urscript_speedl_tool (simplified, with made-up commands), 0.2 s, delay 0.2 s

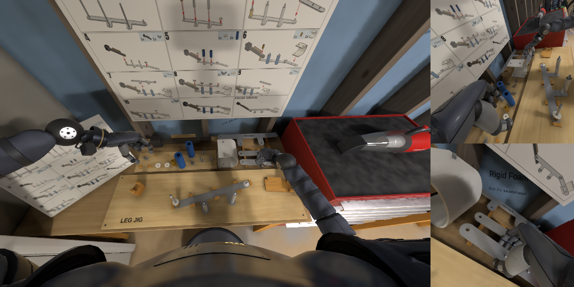R 248 699 390, -9 100 2, -4 -3 100, 29, tips 16 24 124, 21 68 126, 4 68 125, -13 67 122, -28 63 109. L -275 471 288, 21 96 -15, -67 3 -74, 27, tips 15 -18 125, 15 -76 126, 7 -44 74, -10 -40 66, -21 -39 60. Base. Camera 721, 0 81 59, 100 0 0

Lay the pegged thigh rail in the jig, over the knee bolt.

right: speedl(in_tool([0.008, -0.198, -0.048, -0.01, 0.00, 0.07]), a=5)
right: rq_move(218)
right: set_thumb([0.000, 0.000, 0.000])
right: set_index([0.000, 0.000, 0.000])
right: set_middle([0.000, 0.000, 0.000])
right: set_ring([0.000, 0.000, 0.000])
right: set_little([0.000, 0.000, 0.000])
left: speedl(in_tool([0.000, 0.000, 0.000, 0.00, 0.00, 0.00]), a=5)
left: rq_move(183)
left: set_thumb([0.000, 0.000, 0.000])
left: set_index([0.000, 0.000, 0.000])
left: set_middle([0.000, 0.000, 0.000])
left: set_ring([0.000, 0.000, 0.000])
left: set_little([0.000, 0.000, 0.000])
set_base([0.000, 0.000, 0.00])
